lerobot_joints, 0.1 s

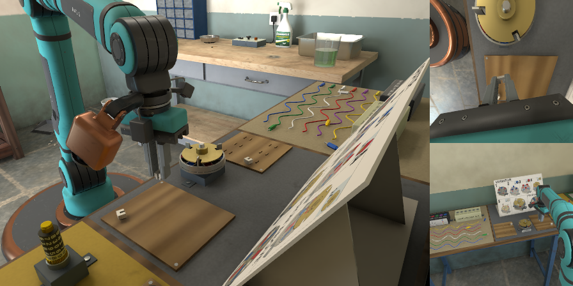R joints 19 2 100 0 77 64, 645 -200 68, 0 0 -100, 99 13 0, 15. Camera 1003 -559 371, -49 75 -45, 85 53 -3
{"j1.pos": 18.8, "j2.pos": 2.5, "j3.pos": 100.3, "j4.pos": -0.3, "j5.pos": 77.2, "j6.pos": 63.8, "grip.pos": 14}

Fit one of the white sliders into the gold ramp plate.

{"j1.pos": 13.8, "j2.pos": 2.6, "j3.pos": 97.2, "j4.pos": 0.2, "j5.pos": 80.1, "j6.pos": 58.2, "grip.pos": 8}
